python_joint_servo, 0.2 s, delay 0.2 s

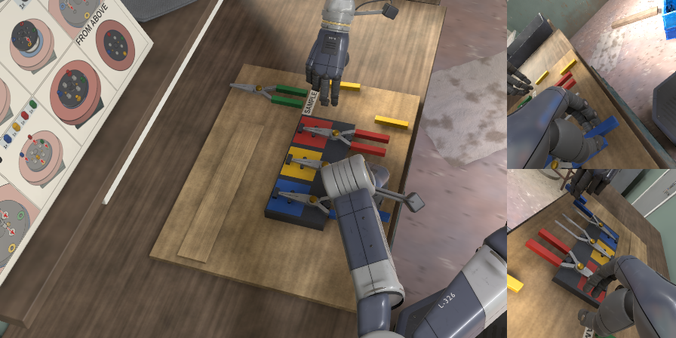R joints 55 88 -93 81 123 -72 -71, 485 -204 84, 0 0 -100, 0 100 0, 23, tips 15 28 125, 24 66 126, 6 66 125, -10 40 66, -21 39 60. L joints 50 79 -91 113 100 -63 -37, 347 61 72, 0 1 -100, 11 99 1, 9, tips 15 -35 124, 24 -59 125, 6 -58 126, -10 -42 56, -22 -41 51. Torso joints 496. Base. Camera 267 815 1094, 24 -59 -77, -95 -32 -5
right.servo_j([0.958, 1.540, -1.624, 1.412, 2.152, -1.250, -1.235])
right.gripper.move(0.023)
right.move_thumb(0.015, 0.028, 0.125)
right.move_index(0.024, 0.066, 0.126)
right.move_middle(0.006, 0.066, 0.125)
right.move_ring(-0.010, 0.040, 0.066)
right.move_little(-0.021, 0.039, 0.060)
left.servo_j([0.865, 1.371, -1.587, 1.978, 1.748, -1.105, -0.647])
left.gripper.move(0.009)
left.move_thumb(0.015, -0.035, 0.124)
left.move_index(0.024, -0.059, 0.125)
left.move_middle(0.006, -0.058, 0.126)
left.move_ring(-0.010, -0.042, 0.056)
left.move_little(-0.022, -0.041, 0.051)
torso.move(0.496)
base.move(0.000, 0.000, 0.000)

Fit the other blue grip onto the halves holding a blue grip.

right.servo_j([0.989, 1.514, -1.622, 1.155, 2.182, -1.464, -1.552])
right.move_thumb(0.015, 0.028, 0.124)
left.servo_j([0.810, 1.356, -1.720, 2.108, 1.491, -0.937, -0.309])
left.gripper.move(0.000)
left.move_thumb(0.017, -0.050, 0.119)
left.move_index(0.023, -0.052, 0.123)
left.move_middle(0.006, -0.051, 0.123)
left.move_ring(-0.010, -0.043, 0.056)
left.move_little(-0.021, -0.041, 0.052)
